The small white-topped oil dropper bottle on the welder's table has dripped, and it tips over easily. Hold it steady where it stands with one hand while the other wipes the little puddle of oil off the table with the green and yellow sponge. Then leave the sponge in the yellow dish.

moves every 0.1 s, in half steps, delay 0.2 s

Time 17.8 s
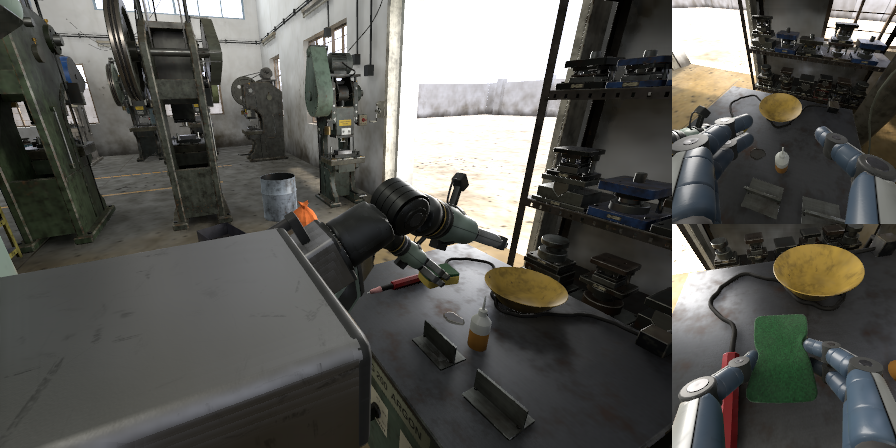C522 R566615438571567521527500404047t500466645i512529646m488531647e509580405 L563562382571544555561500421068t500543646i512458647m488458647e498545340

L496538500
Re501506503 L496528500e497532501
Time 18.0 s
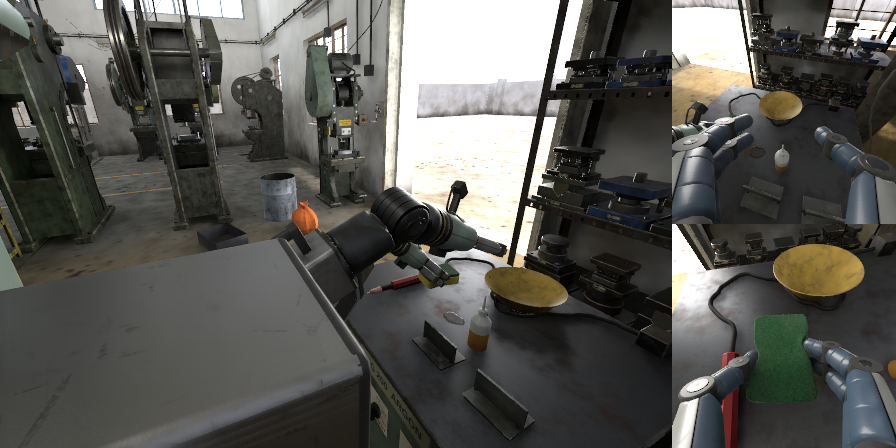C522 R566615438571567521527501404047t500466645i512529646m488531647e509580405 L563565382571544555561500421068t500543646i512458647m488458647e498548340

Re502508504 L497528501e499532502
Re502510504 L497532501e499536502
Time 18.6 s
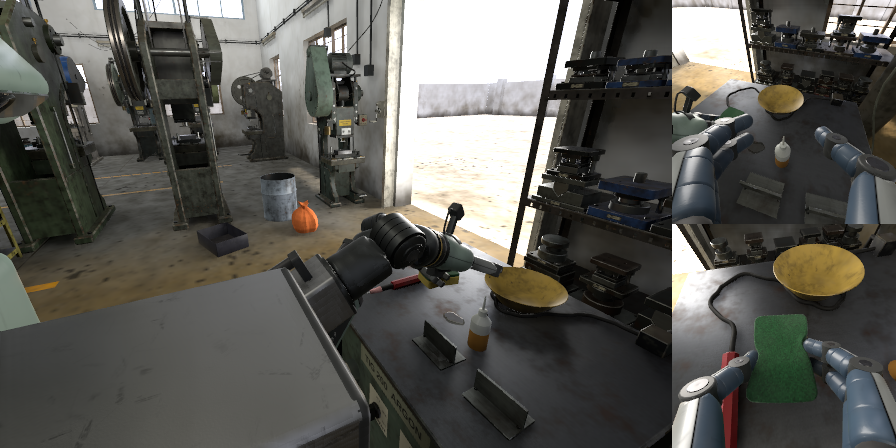C522 R566615438571567521527501404047t500466645i512529646m488531647e510582406 L563574382571544555561500421068t500543646i512458647m488458647e498557340

Re501506503 L498524499e499526502
Re501506503 L497522501e499524502
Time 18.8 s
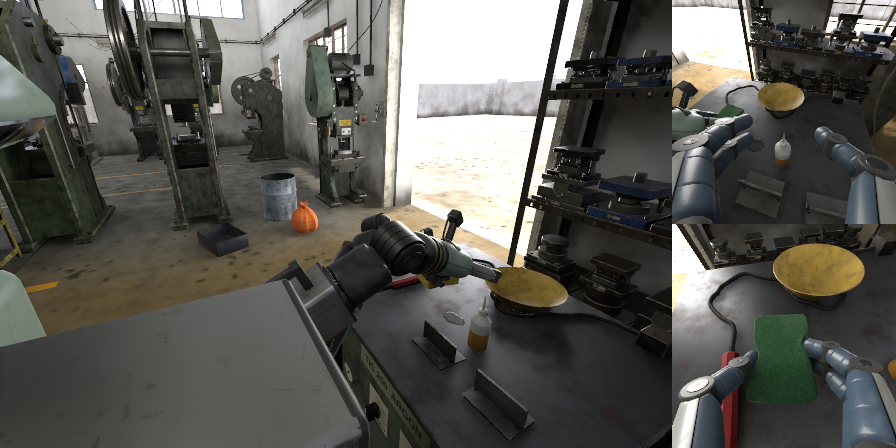C522 R566615438571567521527501404047t500466645i512529646m488531647e510583406 L563577382571544555561500421068t500543646i512458647m488458647e498560340

R497500501e500508504 L497520501e499524502
L497516501
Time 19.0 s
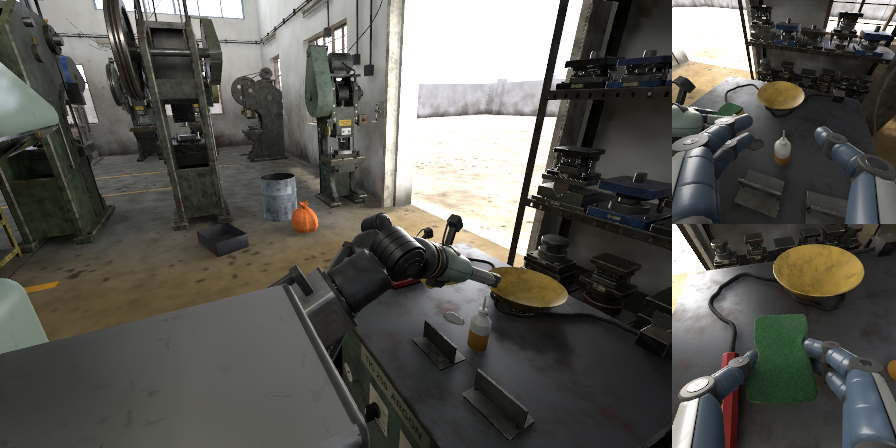C522 R566615438571567521527501404047t500466645i512529646m488531647e510583406 L563579382571544555561500421068t500543646i512458647m488458647e498563340

Re501504503 L497510501e500514500
L497508501
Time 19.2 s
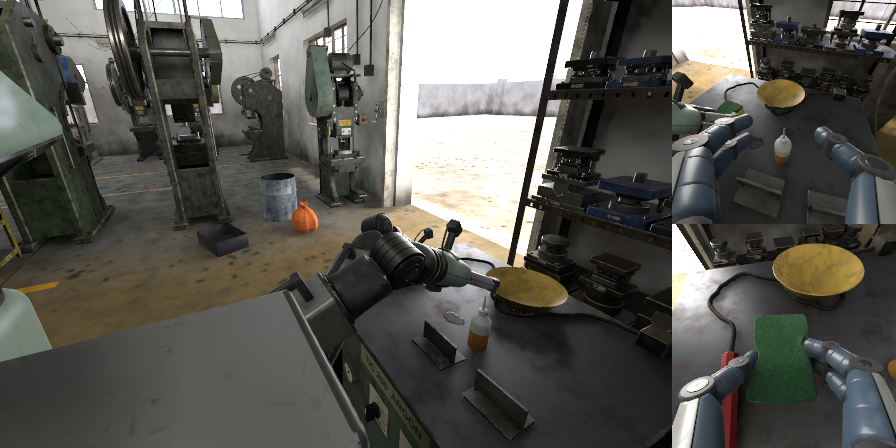C522 R566615438571567520527500404047t500466645i512529646m488531647e510584406 L563581382571544555561500421068t500543646i512458647m488458647e498565340

hold
hold
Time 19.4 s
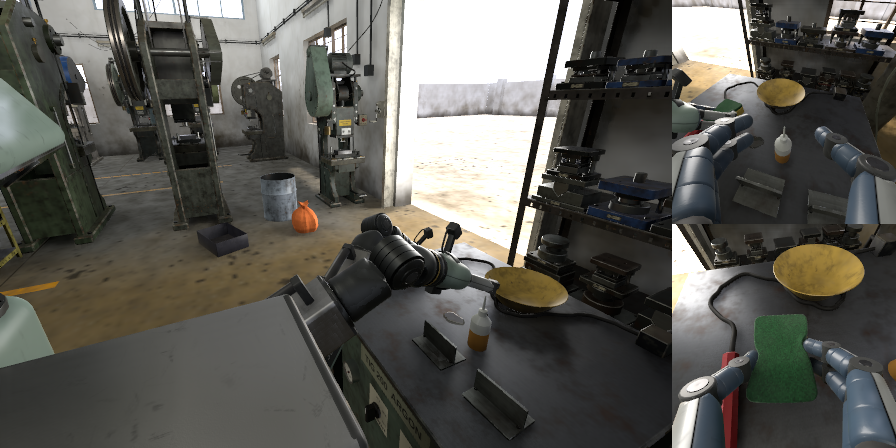C522 R566615438571567521527501404047t500466645i512529646m488531647e510584406 L563582382571544555561500421068t500543646i512458647m488458647e498566340

L498500499
hold
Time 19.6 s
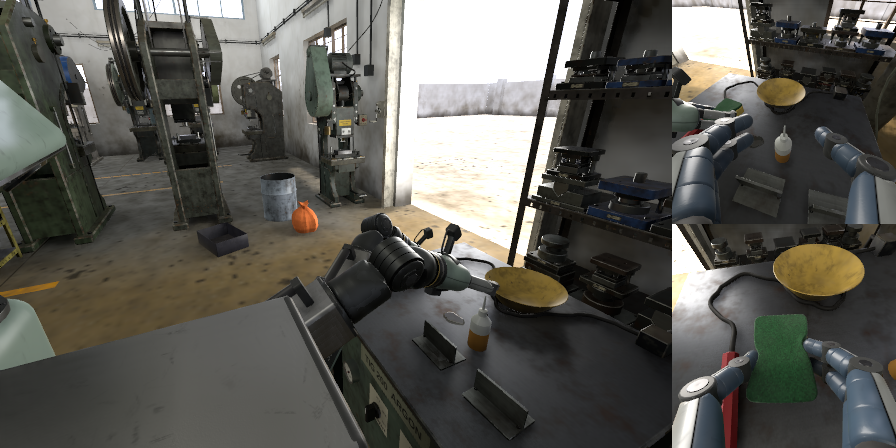C522 R566615438571567521527500404047t500466645i512529646m488531647e510584406 L563583382571544555561500421068t500543646i512458647m488458647e498567340

hold
hold
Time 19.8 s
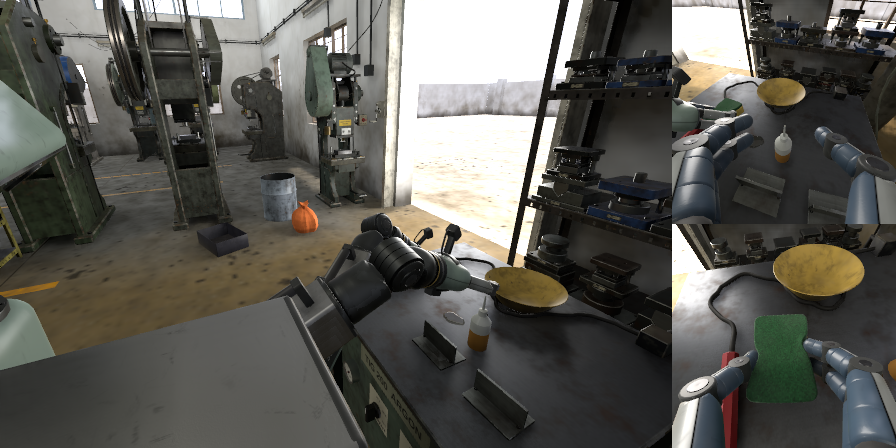C522 R566615438571567521527500404047t500466645i512529646m488531647e510584406 L563583382571544555561500421068t500543646i512458647m488458647e498567340

hold
L497502501
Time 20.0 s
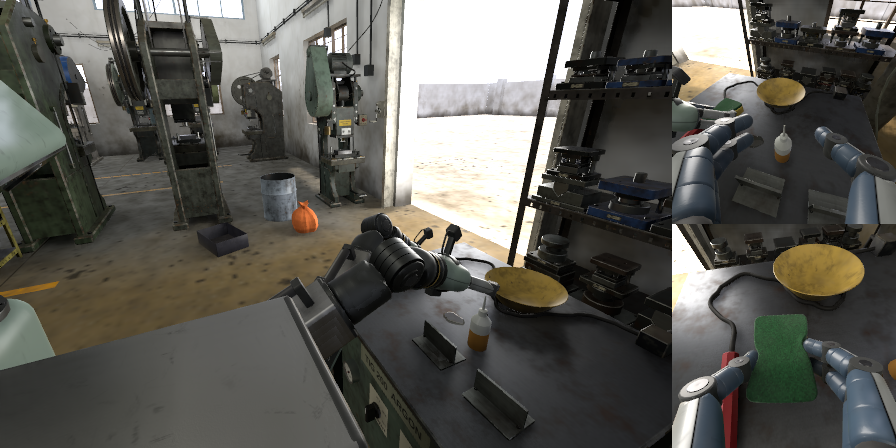C522 R566615438571567521527500404047t500466645i512529646m488531647e510584406 L563583382571544555561500421068t500543646i512458647m488458647e498567340

Re502502501 L497506501e499510502
L497514501e499518502
